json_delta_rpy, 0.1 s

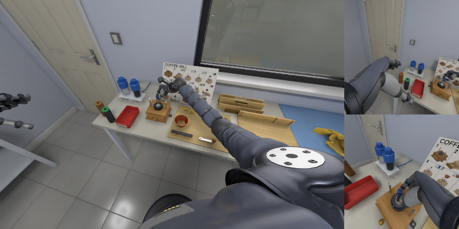R 709 -185 159, 9 53 -84, 99 -17 0, 3, tips 16 34 124, 16 58 125, 7 45 63, -10 43 56, -22 42 50. L 542 296 401, 28 -70 -65, -95 -12 -28, 96, tips 15 12 123, 21 -106 124, 4 -106 125, -13 -107 122, -28 -104 102. Base. Head -24 49. Camera 122 -32 672, 60 -27 -75, -41 -91 0

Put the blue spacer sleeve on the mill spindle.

{"right": {"position": {"x": 0.0, "y": 0.0, "z": -2.3}, "grip": 0.00}}
